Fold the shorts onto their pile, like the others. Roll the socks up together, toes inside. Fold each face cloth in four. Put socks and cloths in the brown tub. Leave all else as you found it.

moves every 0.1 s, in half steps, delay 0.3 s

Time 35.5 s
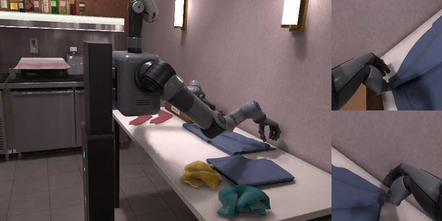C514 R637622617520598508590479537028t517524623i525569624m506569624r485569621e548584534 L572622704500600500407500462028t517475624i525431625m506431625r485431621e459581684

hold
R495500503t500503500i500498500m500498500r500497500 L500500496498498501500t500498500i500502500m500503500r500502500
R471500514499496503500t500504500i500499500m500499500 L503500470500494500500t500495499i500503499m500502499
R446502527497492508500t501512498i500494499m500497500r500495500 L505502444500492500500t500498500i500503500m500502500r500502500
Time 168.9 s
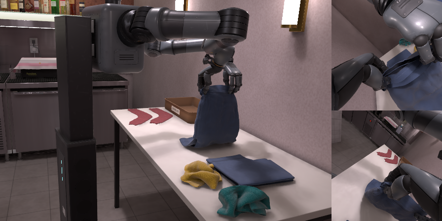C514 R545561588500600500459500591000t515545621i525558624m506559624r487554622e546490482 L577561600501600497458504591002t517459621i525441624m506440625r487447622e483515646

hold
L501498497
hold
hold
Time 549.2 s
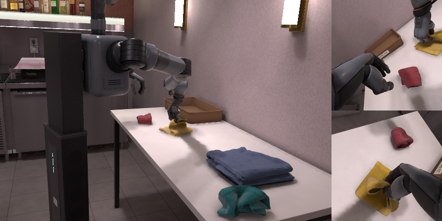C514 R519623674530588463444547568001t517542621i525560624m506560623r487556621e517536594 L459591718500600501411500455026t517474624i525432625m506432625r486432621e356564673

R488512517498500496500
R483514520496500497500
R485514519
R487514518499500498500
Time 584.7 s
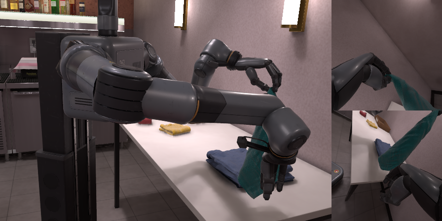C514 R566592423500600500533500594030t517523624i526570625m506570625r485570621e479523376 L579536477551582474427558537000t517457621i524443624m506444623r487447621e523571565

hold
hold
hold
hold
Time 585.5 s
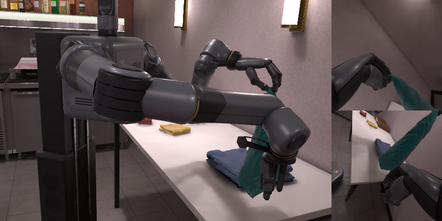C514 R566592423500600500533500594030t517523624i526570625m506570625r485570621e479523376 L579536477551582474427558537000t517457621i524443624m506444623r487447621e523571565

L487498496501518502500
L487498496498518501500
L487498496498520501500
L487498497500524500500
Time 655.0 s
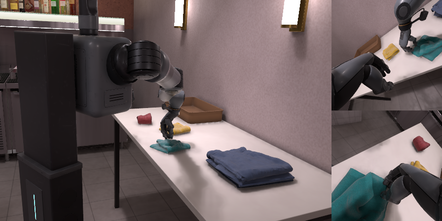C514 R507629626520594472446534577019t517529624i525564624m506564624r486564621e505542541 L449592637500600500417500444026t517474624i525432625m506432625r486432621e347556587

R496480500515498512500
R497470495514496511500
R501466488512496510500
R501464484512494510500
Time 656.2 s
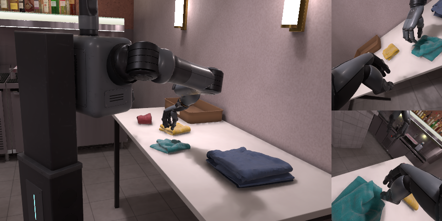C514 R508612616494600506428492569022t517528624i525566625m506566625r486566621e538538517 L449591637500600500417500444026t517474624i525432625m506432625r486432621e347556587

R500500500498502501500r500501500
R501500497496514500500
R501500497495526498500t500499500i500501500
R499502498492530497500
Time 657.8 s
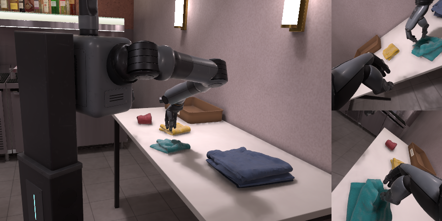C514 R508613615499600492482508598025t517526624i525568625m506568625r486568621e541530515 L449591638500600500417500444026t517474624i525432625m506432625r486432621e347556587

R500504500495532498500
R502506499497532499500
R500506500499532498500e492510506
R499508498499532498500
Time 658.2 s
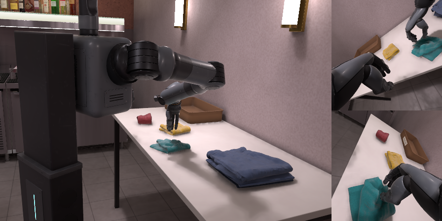C514 R508614615498599487507513599026t517525624i525568625m506568625r485569621e540533517 L449591638500600500417500444026t517474624i525432625m506432625r486432621e347556587

R499510498500532500500
R499512498500532500500
R502512499502532499500
R502514499501532497500
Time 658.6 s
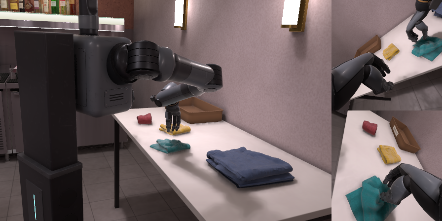C514 R508615614495599486530515594026t517525624i525568625m506568625r485569621e538535518 L449591638500600500417500444026t517474624i525432625m506432625r486432621e347556587

R500516500499532498500e484512513
R500516500500532500500e485510514
R499516498500532500500
R501516497499532498500
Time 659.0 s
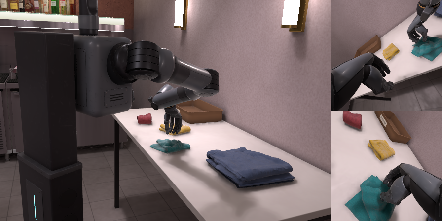C514 R508618614492599489555514582026t517525624i525568625m506568625r485569621e535540519 L449591637500600500417500444026t517474624i525432625m506432625r486432621e347556587

R499516498499530498500
R500518500500522500500
R500520500502512499500
R499522498
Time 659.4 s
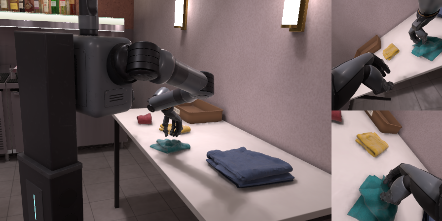C514 R508622614490599490574514566026t517525624i525568625m506568625r485569621e532543522 L449591638500600500417500444026t517474624i525432625m506432625r486432621e347556587

R499524498500502500500
R500522500
R500516500
R498512496
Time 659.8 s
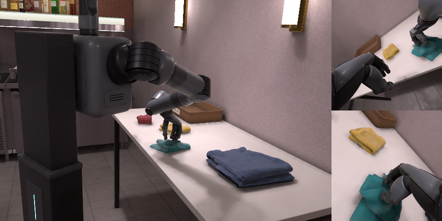C514 R508626614489599492579514560026t517525624i525568625m506568625r485569621e529546523 L449591638500600500417500444026t517474624i525432625m506432625r486432621e347556587

R495508494
hold
hold
hold
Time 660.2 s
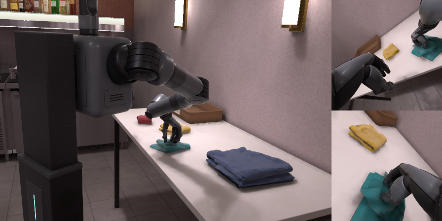C514 R508630614489599492579514560026t517525624i525568625m506568625r485569621e528548523 L449591638500600500417500444026t517474624i525432625m506432625r486432621e347556587

R499502498501500497500t500502500i500498500m500498500r500498500
R498504496504500494500t500507498i500497499m500498499r501494500
R496504496505500493500t501514497i499493499m500496499
R496502496505500493500t502520494i499490497m500494498r500495500
hold
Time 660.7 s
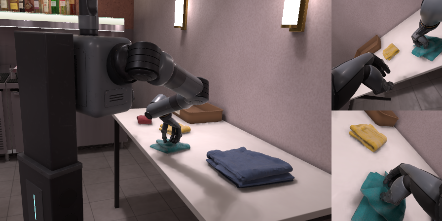C514 R507630613489599492579513560026t517525624i525568625m506568625r485569621e528549523 L449591638500600500417500444026t517474624i525432625m506432625r486432621e347556587

R499500498503500496500t501511496i499493498m500495499r500497500
Rt501507498
hold
R500500500501500497500t501508497i500494498m500497499r500498499
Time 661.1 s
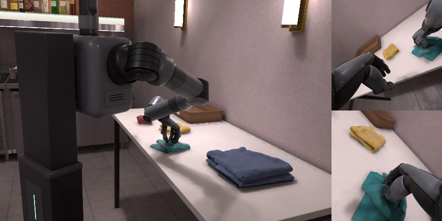C514 R506631613495600496580507560004t518541620i525560623m506563623r486562621e528549523 L449591637500600500417500444026t517474624i525432625m506432625r486432621e347556587

R500500500503500496500t501508497i499493498m500496499r500498499
Rr500498500e501494502
R501502497502500499500t501508497
Rt501509497m500496499r500498500
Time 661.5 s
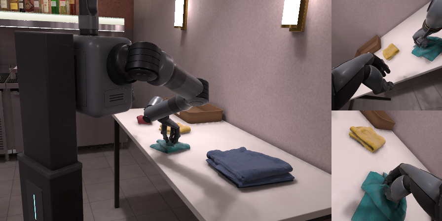C514 R506631613496600497580505560003t518542620i525560623m506562623r486560621e527550523 L449591637500600500417500444026t517474624i525432625m506432625r486432621e347556587

R500500500i499492498
hold
R500500500t501510497m500495499
Rr500499500
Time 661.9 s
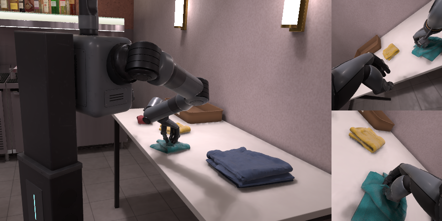C514 R506631612497600498580503560002t518541620i525559623m506561624r486558621e528549523 L449591638500600500417500444026t517474624i525432625m506432625r486432621e347556587

Rt501511496i499492497m500495498
R500498500t501511496i499491497m500494498r500498500
R497490499501500497500
R495482498
R492480497503500496500t501512496i499490497
R489480496503500496500
R484478495505500493500
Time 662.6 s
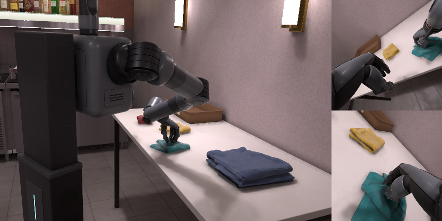C514 R506630613498600498580503560002t518542621i525559624m506560624r487556621e528549523 L449591637500600500417500444026t517474624i525432625m506432625r486432621e347556587

R479476495508502489500m500493497r500499500
R476478492508504489500t501513495i499489496
R470480490508504489500
R470488488509504487500e487500513
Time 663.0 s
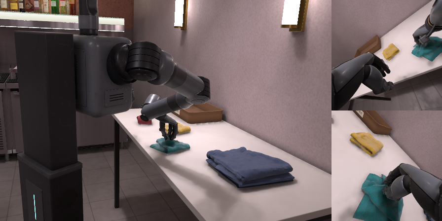C514 R504625612502600501580498560002t518542621i525559624m506560625r487555621e529548523 L449591638500600500417500444026t517474624i525432625m506432625r486432621e347556587

R470496488509504487500
R468504489509502487500
R467510488510504484500
R471514488510504484500
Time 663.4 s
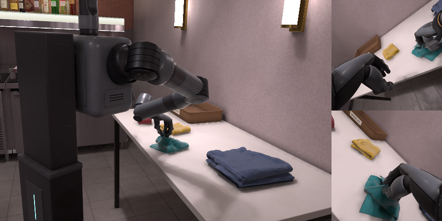C514 R499621610511599508581487557001t517542621i525559624m506560625r487554621e527548524 L449591637500600500417500444026t517474624i525432625m506432625r486432621e347556587

R474516488509502487500
R479518490508502489500r500499500
R481520494506502490500
R486522494504500491500
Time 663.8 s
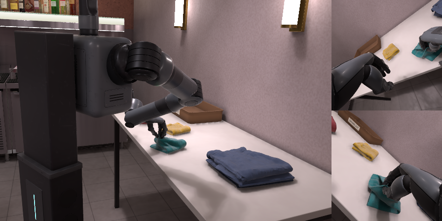C514 R492623608522596514580474554001t517542621i525559624m506560625r487554621e521551527 L449591638500600500417500444026t517474624i525432625m506432625r486432621e347556587

R488522495505500493500
R495514498
R497504499501500497500
hold
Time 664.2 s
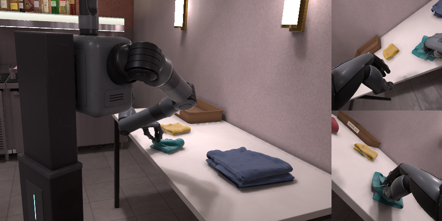C514 R489626607529594519579466551001t517542621i525559625m506560625r487554621e516555528 L449591637500600500417500444026t517474624i525432625m506432625r486432621e347556587

hold
R500500500499500503500t502511495m500493497
R500502500t501510496i499490496
R502502499499500503500t501506498i499492498m500495498r500501500
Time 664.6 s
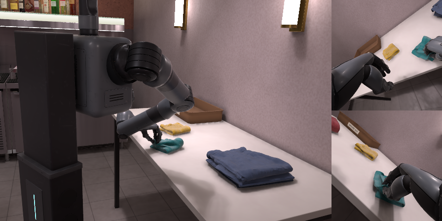C514 R487629606532593520577462551001t517542621i525559625m506560625r487554621e514557528 L449591638500600500417500444026t517474624i525432625m506432625r486432621e347556587

R501502502497500504500t500497501i500498499m500499499r500505500e503494501
R501502502497500504500t500490502i500503500m500502499r499508500e504492503
R500502500499500503500t500490502i500502500
R500500500499500503500t500487502i501507501m500505500r499507500
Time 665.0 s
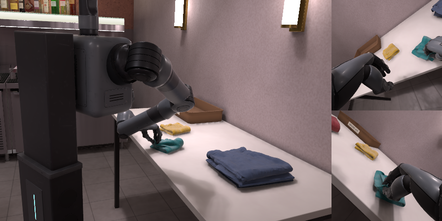C514 R488629606530593520578464551001t517542621i525559625m506560625r487554621e515557528 L449591638500600500417500444026t517474624i525432625m506432625r486432621e347556587

R500500500497500504500t500494500i500503500m500502500r500503500
R500500500497500504500t500494500i500505500m500505500r500505500
R500498500499500503500t500499500i500501500m500502500r500502500
R500496500497498504500t500497500i500504500m500504500r500504500
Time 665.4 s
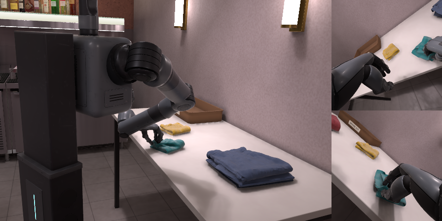C514 R488629606528594518579466552014t517532623i525562625m506562624r486562621e515556528 L449592638500600500417500444026t517474624i525432625m506432625r486432621e347556587

R500492500496498506500
R500482500496496506500i500502500
R500474500496494506500
R501468497495492507500
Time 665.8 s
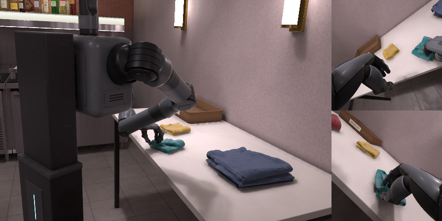C514 R487629606526595517579469552023t517527624i525566625m506566624r486566621e516555528 L449591638500600500417500444026t517474624i525432625m506432625r486432621e347556587

R504464496493488508500
R515458495493482508500e547462483
R526454489493476508500e559450475
R534448483493474508500e566446462
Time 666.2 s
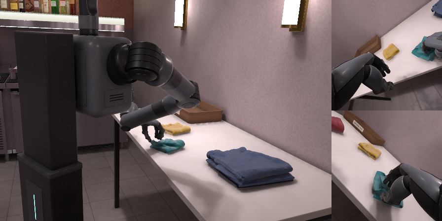C514 R487624606520597515579475557026t517525623i525568625m506568624r486568621e521552527 L449591638500600500417500444026t517474624i525432625m506432625r486432621e347556587

R536446482493476508500e560448459
R525464487496486504500
hold
hold
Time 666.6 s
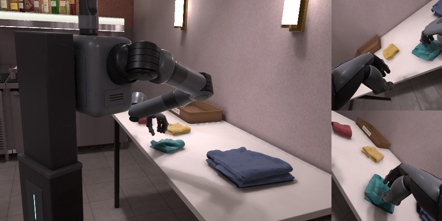C514 R492614604512599512569483570026t517525623i525568625m506568624r486568621e532543521 L449592638500600500417500444026t517474624i525432625m506432625r486432621e347556587

R499500503500500500500
hold
R502502504498498501500i500501500r500501500
R511510521492492506500
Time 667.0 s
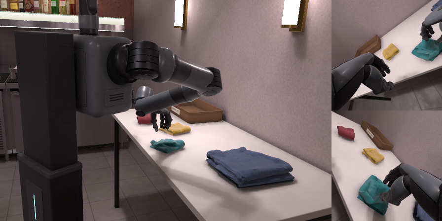C514 R495610602509599511565486575026t517525623i525568625m506568624r486568621e537539518 L449591637500600500417500444026t517474624i525432625m506432625r486432621e347556587

R518518545484484513500t500499500m500501500
R521524550480482514500r500501500
R518526545482484513500
R515530535488486511500e487498518
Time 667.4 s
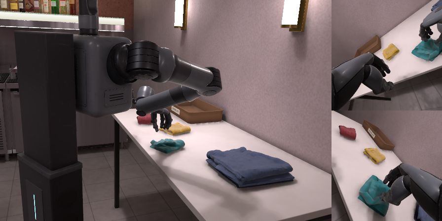C514 R495610603508599510564487576027t517525623i525568625m506568624r485568621e537538518 L449591637500600500417500444026t517474624i525432625m506432625r486432621e347556587

R510532529494490505500e484504517
R510534524496492504500e481514516
R507536519496494504500e482516513
R506534513496496502500
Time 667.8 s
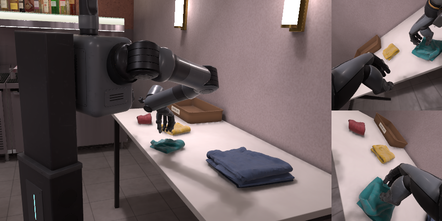C514 R499616613498600496554504584028t517525623i526569625m506569624r485570621e534537522 L449592638500600500417500444026t517474624i525432625m506432625r486432621e347556587

R501528506498496501500
R501522502
R500520500
R499518498
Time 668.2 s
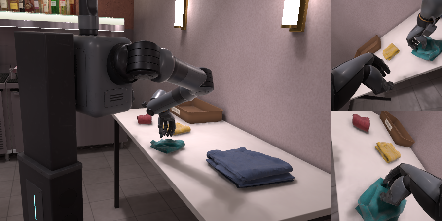C514 R501624618495599491549510587028t517525623i526569625m506569624r485570621e531540525 L449592638500600500417500444026t517474624i525432625m506432625r486432621e347556587

R499516498
R499514498
R499510498
R499506498
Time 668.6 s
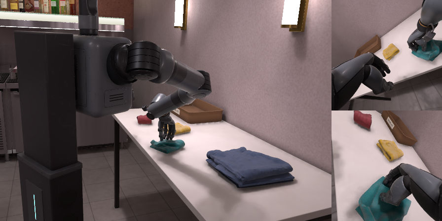C514 R501628618495599491548510587028t517525623i526569625m506569624r485570621e529543525 L449591637500600500417500444026t517474624i525432625m506432625r486432621e347556587

hold
Rm500501501
hold
Ri500499500r500498500
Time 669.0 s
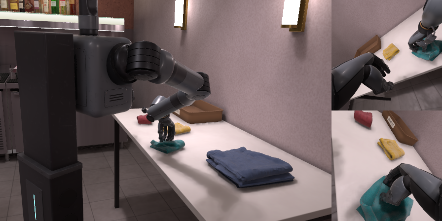C514 R500631618495599491548510587028t517525623i526569625m506569624r485570621e528544525 L449591638500600500417500444026t517474624i525432625m506432625r486432621e347556587

R501504497505500497500t500505499i500496499m500499499r501493500
R501504497511500495500t501510498i499494499m500497499
R499504498511500495500t501516496i499491498m500496499
R500502500507500496500t501517496i499491498m500496499
R501502502504500498500t501513496i499492498m500496499r500498500
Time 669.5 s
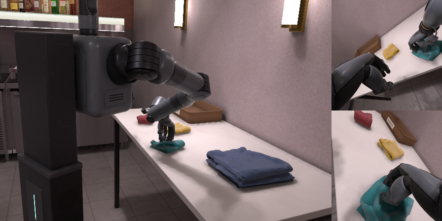C514 R500631617496600494548507587025t517526623i525567624m506568624r486566621e529545524 L449591638500600500417500444026t517474624i525432625m506432625r486432621e347556587

R501502502502500499500t501509497m500496499r500497500
R501502502t501508497i500494498m500496499r500496500
hold
R503500501t501508498i499493498m500497500
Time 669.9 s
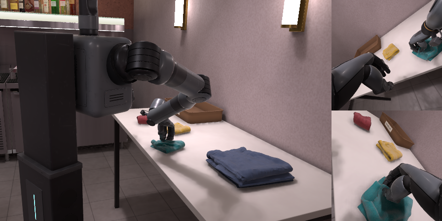C514 R501632618499600499548502588006t518539620i525560623m506564623r486563621e529546523 L449591637500600500417500444026t517474624i525432625m506432625r486432621e347556587

R504500503m500497500r500498499
R502500504502500499500t501509497
Rt501510497i499492498m500497500r500497500e498496505
R501502502i499491498
R502502504m500497499
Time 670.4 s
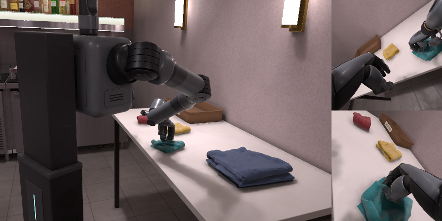C514 R501632618499600499548501588004t518540620i525560623m506561623r486560621e529546523 L449591637500600500417500444026t517474624i525432625m506432625r486432621e347556587

R502502504t501511496i499491497m500496499r500497500
R502500504t501512496i499490497
R502500504
Rm500497499r500498499
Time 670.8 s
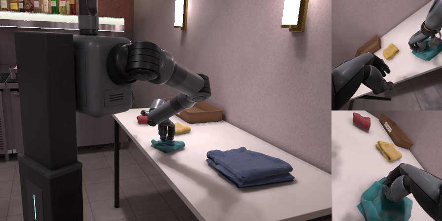C514 R501632619500600500548501588003t518540621i525559624m506560623r486558622e529546524 L449591637500600500417500444026t517474624i525432625m506432625r486432621e347556587

Rt501513495i499490496m500496499r500498499
hold
Rr500498500
Rt501514495i499490496
R500500500
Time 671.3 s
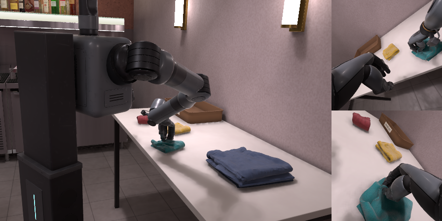C514 R502632619500600500548501588002t517540622i524558624m506558623r487555621e528546524 L449591637500600500417500444026t517474624i525432625m506432625r486432621e347556587

R500490500498502501500
R503480501496502502500m500496499
R504478503495502503500
R504480503495502503500r500499500
R505486506491506504500i499489496
R510492511487508506500
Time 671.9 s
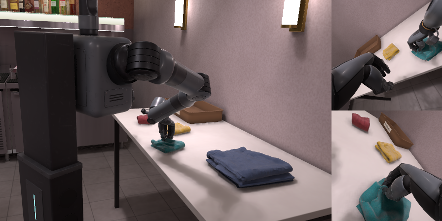C514 R502629619499600498549502587001t517540622i524558624m506558624r487554621e529544524 L449591637500600500417500444026t517474624i525432625m506432625r486432621e347556587

R516496514485510510500
R520498517483512511500t502515494
R520500517485512510500
R516504514487510509500m500496498
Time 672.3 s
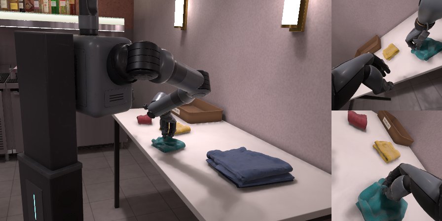C514 R503627620496600493551508585001t517540622i524558624m506557624r487553621e528542526 L449591637500600500417500444026t517474624i525432625m506432625r486432621e347556587

R517510512487510509500
R513512509488510508500
R507510505494506505500
hold
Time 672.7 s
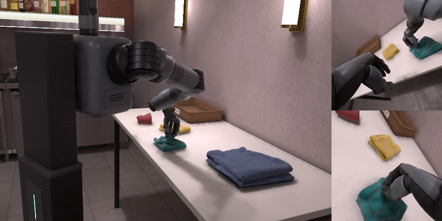C514 R507627623486597481558524578001t517540622i524557624m506557624r487553621e523542531 L449591638500600500417500444026t517474624i525432625m506432625r486432621e347556587

R500500500500500500500
hold
hold
hold
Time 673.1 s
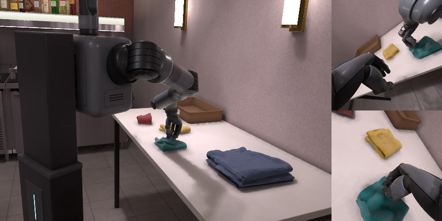C514 R508629625481595476560531574001t517540622i524557624m506557623r487553621e519543533 L449592638500600500417500444026t517474624i525432625m506432625r486432621e347556587

Lt515494500i501490501m500495502r500499500
Lt539476492i503466498m500479505r499488502
Lt550457477i506442486m500450499r496459499
Lt538443462i507439474m500426479r495443490
Lt505442457i504463479m500438473r494438474
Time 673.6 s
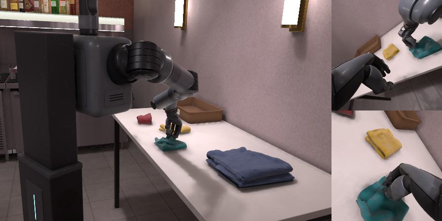C514 R508629625481595476560531574001t517540622i524557624m506557623r487553621e518543533 L449591638500600500417500444026t517474624i525432625m506432625r486432621e347556587

Lt490460469i502483486m500464477
Lt490483487i501494494m500493494r499488491
Lt493497500i500499500m500510509r500500499
Lt495508510i499507507m500553522r502524516
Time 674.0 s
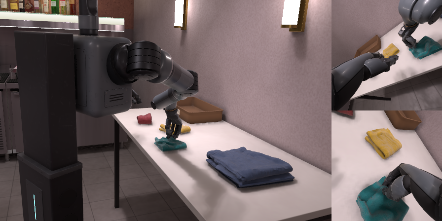C514 R508629625481595476560531574001t517540622i524557624m506557623r487553621e518543533 L449591637500600500417500444038t573418589i532366605m506360613r480376614e347556587

Lt488514515i498520516m500596498r507575512
Lt480519516i497523516m500594458r508598475
Lt480516510i498515510m500559443r506576443
Lt485508503i499511506
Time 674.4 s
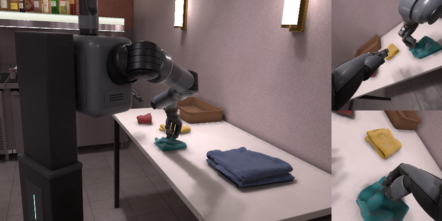C514 R508629625481595476560531574001t517540622i524557624m506557623r487553621e518543533 L449591638500600500417500444021t560401579i533363603m506366617r479366606e347556587

Lt494506501i499507503m500502486
Lt497503500m500500493r500499492
L502504499502504499500t498502501m500499495
L506522499503514496500r500500499
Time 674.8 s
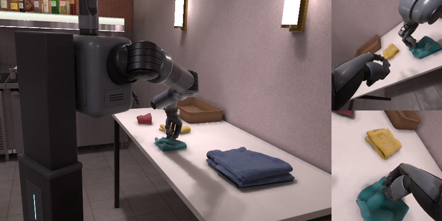C514 R508629625481595476560531574001t517540622i524557624m506557623r487553621e518543533 L449591638500600500417500444000t539420594i530384618m506460572r487463567e347556587

L511542499503524492500t499500501
L515552499504528489500
L520550499504530489500
L521548498504530489500
